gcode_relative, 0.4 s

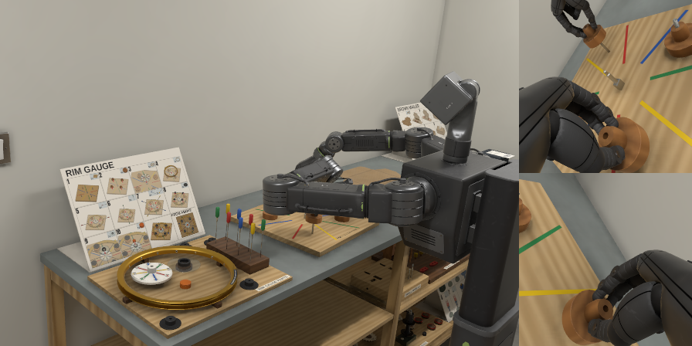R 687 -177 102, 1 2 -100, 87 49 2, 16, tips 10 25 104, 20 53 105, 5 54 105, -8 36 47, -18 35 43. L 494 -7 102, 1 0 -100, -87 50 -1, 16, tips 12 -24 104, 20 -53 105, 5 -53 105, -9 -36 47, -18 -35 42. Base. Camera -548 1395 787, 65 -70 -31, -72 -69 7

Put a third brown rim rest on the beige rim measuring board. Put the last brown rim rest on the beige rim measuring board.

T1 G91 G1 X0.2 Y0.1 Z-9.7 A0.0 B0.0 C0.0 S1.4
T2 G91 G1 X0.0 Y-0.1 Z-9.8 A0.0 B0.0 C0.0 S1.7
